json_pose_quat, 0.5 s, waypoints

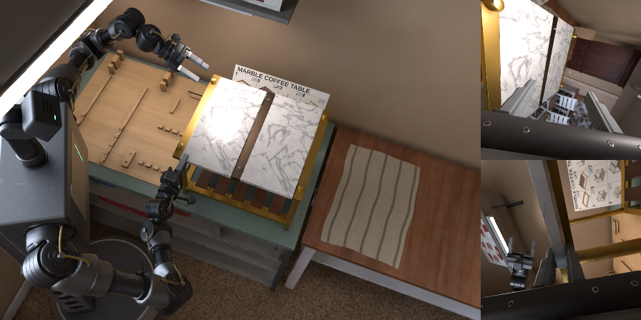R 444 154 362, 51 86 -1, 0 0 -100, 16. L 532 394 535, 78 -46 -43, 37 -22 90, 80. Base. Camera 414 -685 1849, 13 47 -87, 98 -17 5
{"right": {"position": [0.444, 0.154, 0.362], "rotation": [0.680, -0.683, 0.188, -0.188], "gripper": 0.016}, "left": {"position": [0.532, 0.394, 0.535], "rotation": [0.465, 0.734, 0.418, 0.264], "gripper": 0.080}, "base": [0.000, 0.000, 0.000]}

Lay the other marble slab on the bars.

{"right": {"position": [0.445, 0.156, 0.362], "rotation": [0.685, -0.680, 0.185, -0.187], "gripper": 0.000}, "left": {"position": [0.532, 0.395, 0.534]}}
